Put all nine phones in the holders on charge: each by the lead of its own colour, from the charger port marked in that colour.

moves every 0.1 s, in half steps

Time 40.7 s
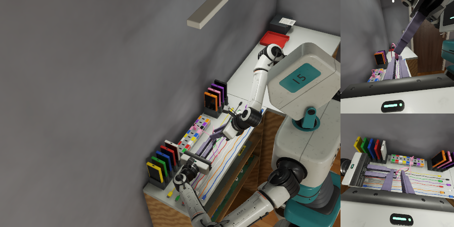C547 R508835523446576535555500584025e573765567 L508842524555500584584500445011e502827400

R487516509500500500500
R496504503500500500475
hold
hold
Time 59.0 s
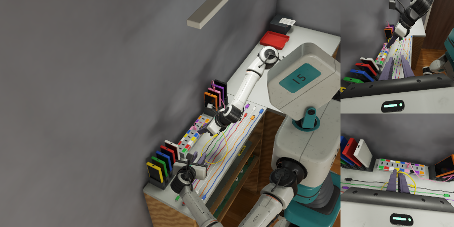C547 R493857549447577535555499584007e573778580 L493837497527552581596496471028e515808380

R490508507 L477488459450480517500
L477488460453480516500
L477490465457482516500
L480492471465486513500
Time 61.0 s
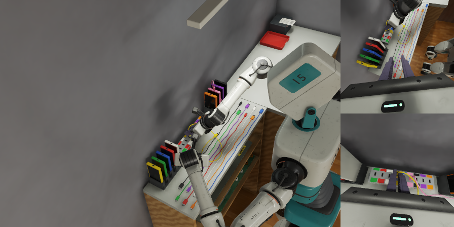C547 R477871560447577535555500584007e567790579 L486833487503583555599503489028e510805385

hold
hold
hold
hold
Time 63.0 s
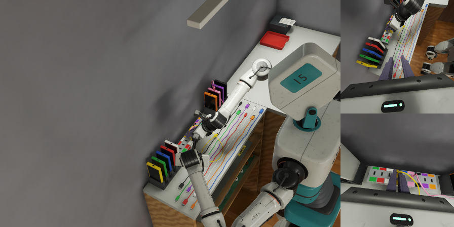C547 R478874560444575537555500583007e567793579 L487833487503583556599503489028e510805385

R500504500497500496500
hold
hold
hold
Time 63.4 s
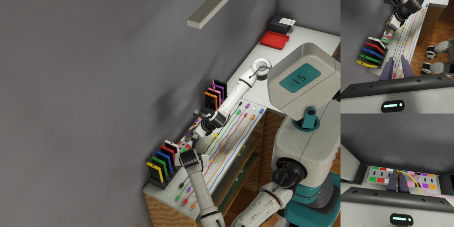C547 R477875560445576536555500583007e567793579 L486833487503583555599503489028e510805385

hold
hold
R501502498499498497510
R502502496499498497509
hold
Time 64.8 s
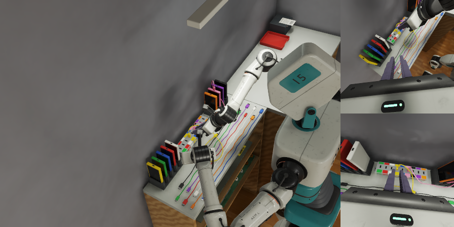C547 R488860552445576535554500584016e572780581 L487833491489582557599503514020e510804385

R575416462502486490504 L509496533504448500500
R578436475504470482500 L509494533504448500500
R574454488505458476500 L509494533506446501500
R570466497504452473500 L508494535506446501500
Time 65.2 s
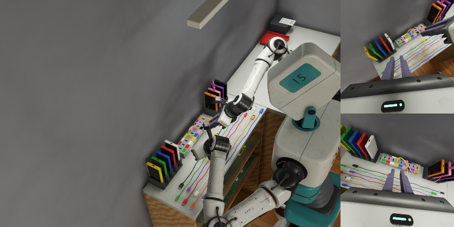C547 R506843545448581527537493593020e583770587 L490831499464579550584503555020e502802395

R564480510505450471500 L509494533506450501500
R554496527505448471500 L509494528506454501500e462468595
R543510544505448471500 L507496523504460500500
R537522559505450471500 L503498517502472501500
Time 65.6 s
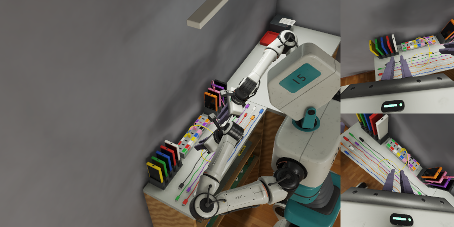C547 R517841549457589513502487599020e596772599 L491830505450577539563501578020e493796415

R528530564506450472500 L502498510502484501500
R519536559506448474500
R506546549506448474500e499530513
R490556540506448472500
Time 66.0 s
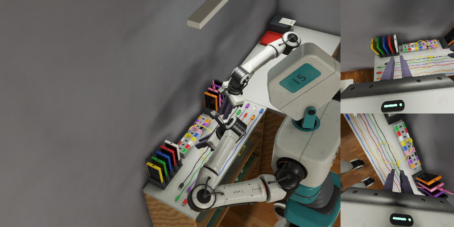C547 R523849563475597502458488590020e601780605 L492829507446576535555501584020e492794420

R479564532506448472500
R474568528506448474500
R477570527506452477500
R480572524507460481500
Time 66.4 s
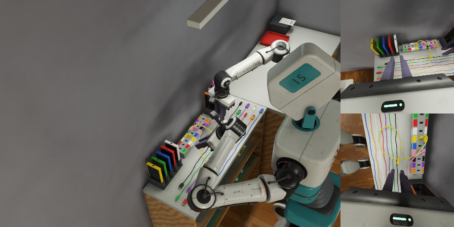C547 R518864570495600500426497567020e589789601 L492830507446576535555501584020e492794420

R486568516504472486500
R492560507503486495500
R499542502
R500518500
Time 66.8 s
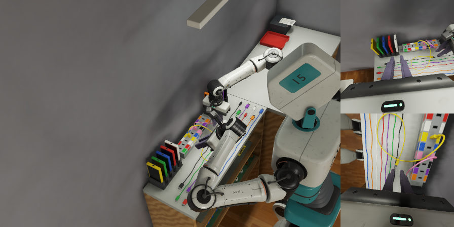C547 R516876572502600501418501557020e583796599 L492830507446576535555501584020e492794420

hold
hold
hold
hold
R499514493499512502500
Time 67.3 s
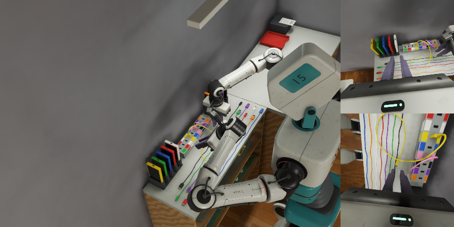C547 R516877572501600501418500558020e584796599 L492830507446576535555501584020e492794420

R499528484499524502500
R499536482497528501500
R499538484497526501500
R500536491499516502500
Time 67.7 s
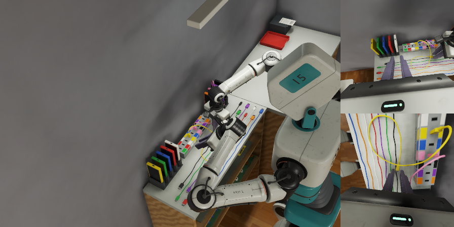C547 R516885568500600500431500572020e582799598 L492830507446576535555501584020e492794420

R499532497
R500518500
R500506500500500500500
hold
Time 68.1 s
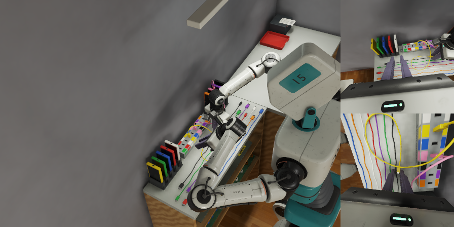C547 R516888568500600500432500573020e582801598 L492830507446576535555501584020e492794420

R500500500500500500480
hold
hold
hold
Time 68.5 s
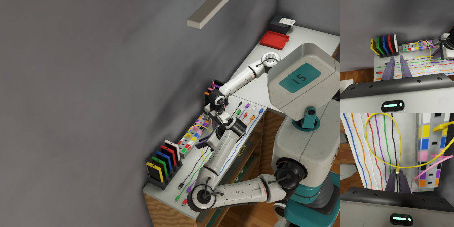C547 R516888568500600500432500573012e582801598 L492830507446576535555501584020e492794420

hold
hold
hold
hold
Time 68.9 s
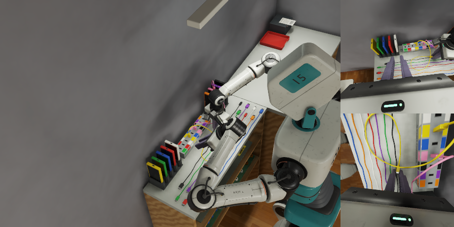C547 R516888568500600500432500573012e582801598 L492830507446576535555501584020e492794420

hold
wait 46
R496490503
R490480507
R482484511
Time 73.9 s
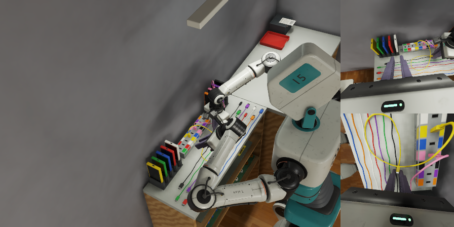C547 R515886569500600500432500573012e582800598 L492830507446576535555501584020e492794420

R476496513
R482512511
R491520505500500500510
R497514501500500500507
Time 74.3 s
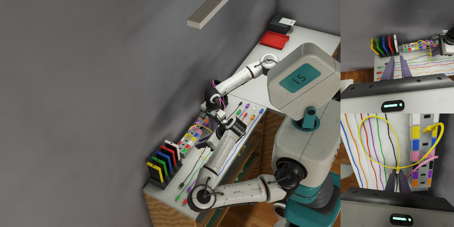C547 R511888571500600500432500573012e579802596 L492830507446576535555501584020e492794420

hold
hold
R500496500
R501476503e507480503
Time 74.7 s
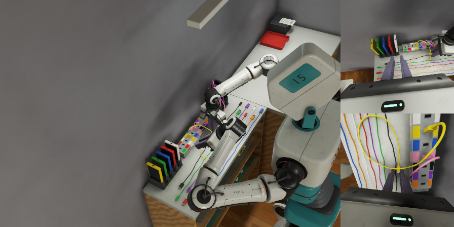C547 R511888571500600500432500573019e579802596 L492830507446576535555501584020e492794420

R505454504e509466504
R507448508e515472509
R511456510500500500500e515476509
R507474508e512488508
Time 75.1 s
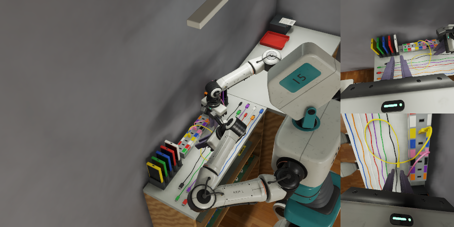C547 R512879572500600500432500573019e582796598 L492830507446576535555501584020e492794420

Re504496502
hold
hold
hold
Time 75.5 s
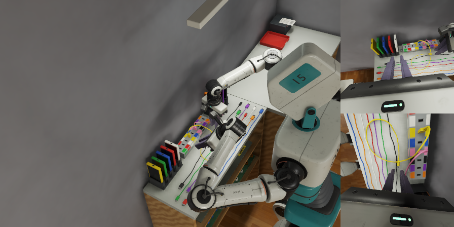C547 R513877573500600500432500573019e582796598 L492830507446576535555501584020e492794420

hold
hold
hold
hold
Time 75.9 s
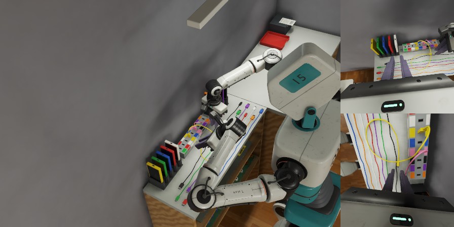C547 R513877573500600500432500573019e582796598 L492830507446576535555501584020e492794420

hold
hold
hold
hold
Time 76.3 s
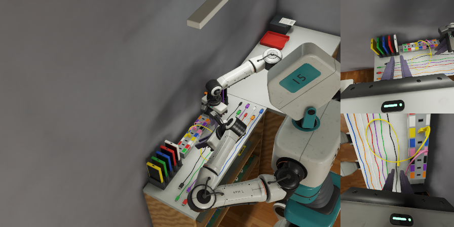C547 R513877573500600500432500573019e582796598 L492830507446576535555501584020e492794420

R494518495500494500500
R489536490500490500500
R489540490500492500500
R492534494500494500500
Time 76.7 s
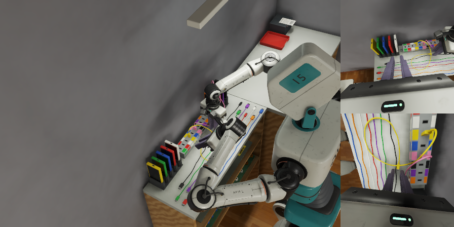C547 R511883571500600500428500569019e580799597 L492830507446577535555501584020e492794420

R497530496 L500500500
R498526499
R499516502
hold
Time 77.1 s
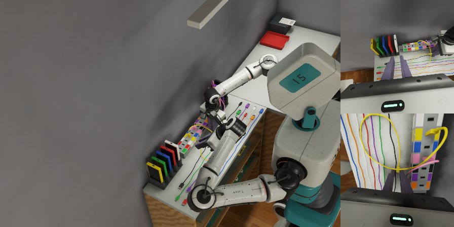C547 R511888571500600500427500568019e579802596 L492830507446576535555501584020e492794420

R500500500
R500500500500500500480
hold
hold
hold
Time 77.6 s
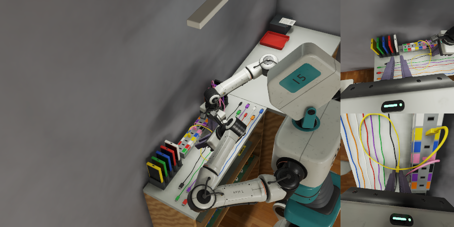C547 R511888571500600500427500568012e579802596 L492830507446576535555501584020e492794420

hold
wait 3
R500490500
R500482500
R500494500
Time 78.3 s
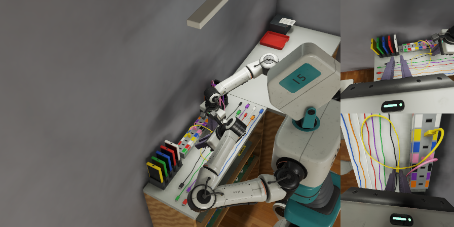C547 R511886571500600500427500568012e579801596 L492830507446576535555501584020e492794420

R501512498500500500510
R500514500500500500508
R500506500
hold
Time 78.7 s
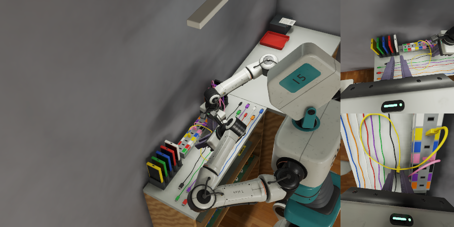C547 R511888571500600500427500568021e579802596 L492830507446576535555501584020e492794420

R500496500
R502476501
R503454504
R507448508
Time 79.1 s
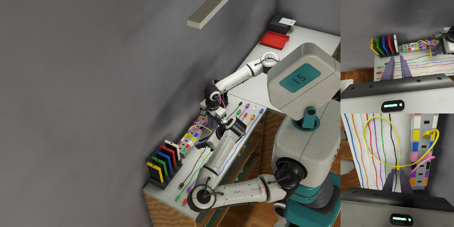C547 R511882571500600500427500568020e580799597 L492830507446576535555501584020e492794420

R508454511
R507474508
hold
hold
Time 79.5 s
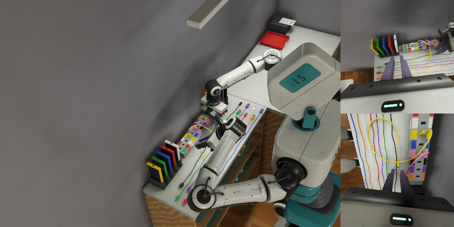C547 R512877573500600500427500568020e582796598 L492830507446576535555501584020e492794420

hold
R500500500
hold
hold
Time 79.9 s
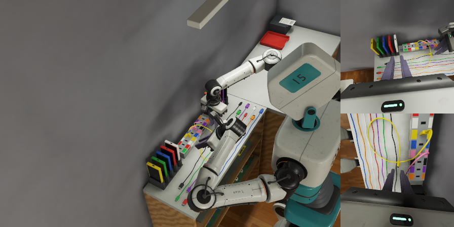C547 R512877573500600500427500568020e582796598 L492830507446576535555501584020e492794420

hold
hold
hold
R495518496
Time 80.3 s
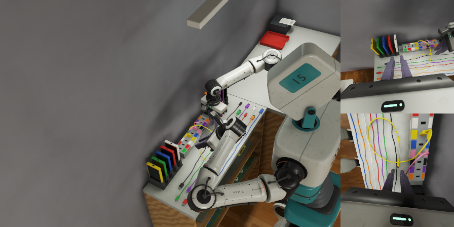C547 R512877573500600500427500568020e582796598 L492830507446576535555501584020e492794420

R491536491
R491542491
R494536495
R497530496
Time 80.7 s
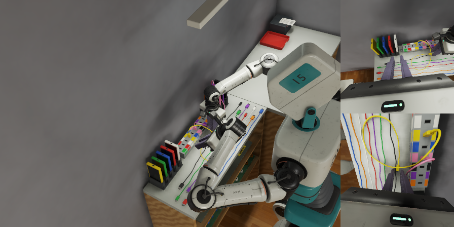C547 R511885571500600500427500568020e579801596 L492830507446576535555501584020e492794420

R499524497
R500516500
hold
hold
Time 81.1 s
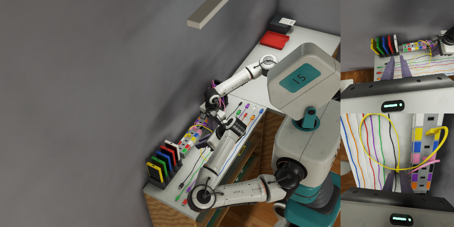C547 R511888571500600500427500568020e579803596 L492830507446576535555501584020e492794420

R500498500500500500480
hold
hold
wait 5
R500500500500500500510
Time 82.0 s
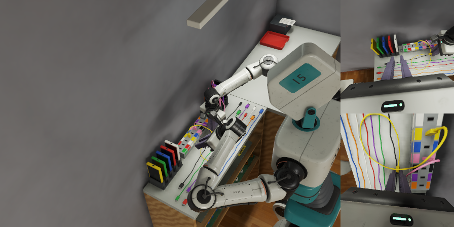C547 R510888571500600500427500568012e579802596 L492830507446576535555501584020e492794420

R500500500500500500509
hold
hold
hold
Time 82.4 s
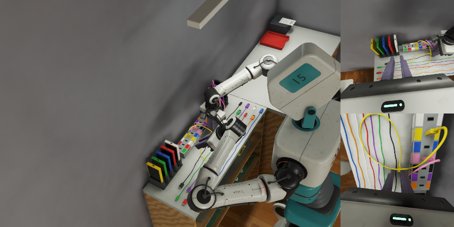C547 R510888571500600500427500568021e579802596 L492830507446576535555501584020e492794420

hold
hold
R496496503
hold
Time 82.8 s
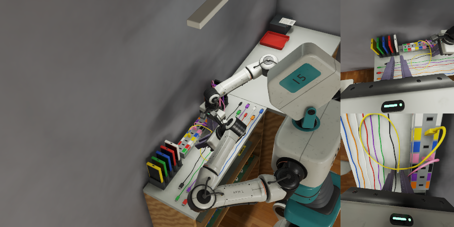C547 R510888571500600500427500568021e579802596 L492830507446576535555501584020e492794420

R497498501
hold
R500500500500500500479
hold
hold
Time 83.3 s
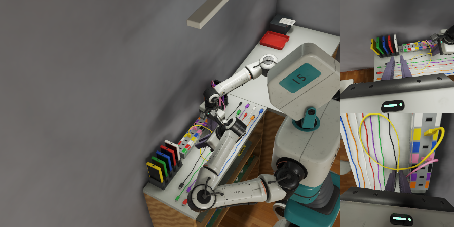C547 R510887571500600500427500568007e579802596 L492830507446576535555501584020e492794420

hold
hold
hold
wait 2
R515476511
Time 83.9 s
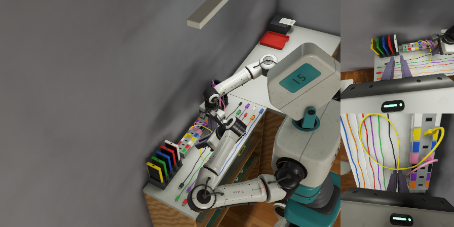C547 R510887571500600500427500568006e579802596 L492830507446576535555501584020e492794420

R531450519499500502500
R538420513489498508500
R540402503480498515500e582456551 L502500501500502500505
R539394492471496520500 L508500511500510500500
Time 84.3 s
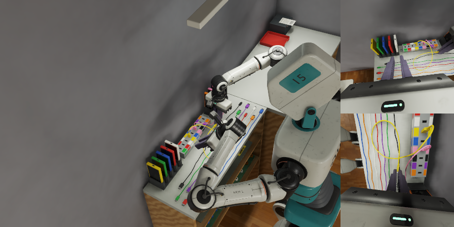C547 R516875574495600495427500568006e592794605 L492830507446576535555501584020e492795419

R536400484464496525500 L519498522500522500500
R527426480458496529500 L528496535498536499500
R520452476457494531500 L534496545500546500500
R514470475454494532500 L536496550500552500500
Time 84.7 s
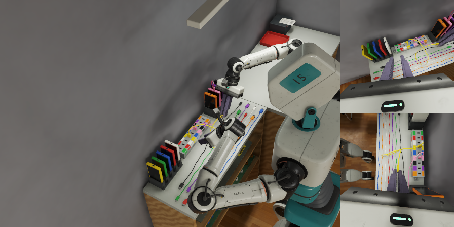C547 R524855570473590465424502565006e614797614 L497829514456577547574501567025e492796418

R512476475454494534500 L538496551501554498500
R511480476455496534500 L540496552501554498500
R511480476455496534500 L540494552500554500500
R511480476456494533500 L542494553502556501500e496508514
